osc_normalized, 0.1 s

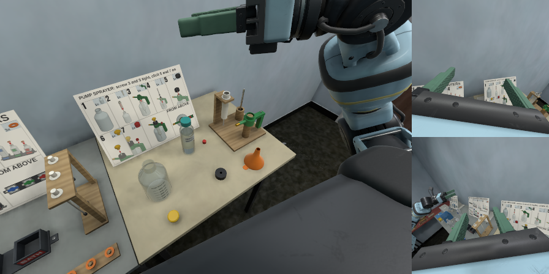R 420 -138 1306, 56 81 -16, 80 -58 -13, 55. L 491 347 1277, 96 -28 -7, -28 -96 -3, 110. Base. Head -24 47. Camera 146 -32 1385, 62 -28 -74, -41 -91 0

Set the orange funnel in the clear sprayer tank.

[0.005, -0.105, 0.011, -0.027, 0.109, -0.176, 0.01, 0.000, 0.000, 0.000, 0.000, 0.000, 0.000, -1.00, 0.000, 0.000, 0.000, 0.000, 0.000]
